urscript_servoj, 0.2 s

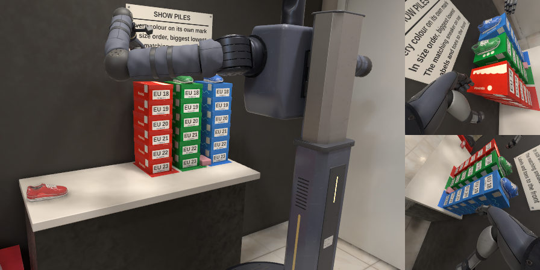R joints 43 84 -41 120 91 -55 -41, 474 -334 323, 32 -19 -93, 41 91 -5, 96, tips 15 -25 116, 21 118 116, 4 120 117, -12 120 113, -28 115 94. L joints 76 52 -46 87 90 -81 -28, 603 273 450, 17 2 -99, -55 83 -8, 68, tips 15 -5 124, 21 -88 126, 4 -88 125, -13 -89 122, -28 -90 109. Torso joints 654. Base. Camera -664 855 508, 78 -57 -23, -58 -81 4
servoj([0.7547, 1.4721, -0.7092, 2.0932, 1.5944, -0.9550, -0.7157]) # right
rq_move(0) # right
set_thumb([0.015, -0.025, 0.116]) # right
set_index([0.021, 0.118, 0.116]) # right
set_middle([0.004, 0.120, 0.117]) # right
set_ring([-0.012, 0.120, 0.113]) # right
set_little([-0.028, 0.115, 0.094]) # right
servoj([1.3263, 0.9022, -0.8040, 1.5228, 1.5676, -1.4137, -0.4839]) # left
rq_move(73) # left
set_thumb([0.015, -0.005, 0.124]) # left
set_index([0.021, -0.088, 0.126]) # left
set_middle([0.004, -0.088, 0.125]) # left
set_ring([-0.013, -0.089, 0.122]) # left
set_little([-0.028, -0.090, 0.109]) # left
set_torso([0.654])
set_base([0.000, 0.000, 0.0000])

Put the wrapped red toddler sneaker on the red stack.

servoj([0.7544, 1.4720, -0.7095, 2.0935, 1.5934, -0.9551, -0.7152]) # right
rq_move(1) # right
set_thumb([0.014, -0.025, 0.116]) # right
set_index([0.021, 0.118, 0.117]) # right
set_middle([0.004, 0.119, 0.118]) # right
set_ring([-0.012, 0.119, 0.114]) # right
set_little([-0.028, 0.116, 0.093]) # right
servoj([1.2435, 1.0068, -0.7783, 1.5493, 1.5525, -1.3579, -0.4992]) # left
set_index([0.021, -0.089, 0.126]) # left
set_ring([-0.012, -0.089, 0.122]) # left
set_little([-0.028, -0.091, 0.109]) # left
set_base([0.000, 0.000, 0.0001])
